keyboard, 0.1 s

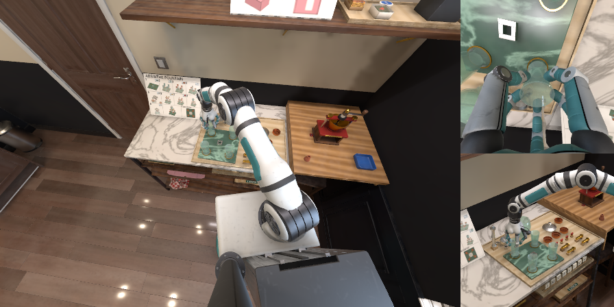R -135 806 698, 1 100 4, -60 -3 80, 48, tips 0 -32 146, 30 -10 146, 19 26 146, -19 26 146, -31 -11 146. Base. Camera 1791, 0 86 50, 100 0 0

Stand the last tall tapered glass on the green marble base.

> f3 x15
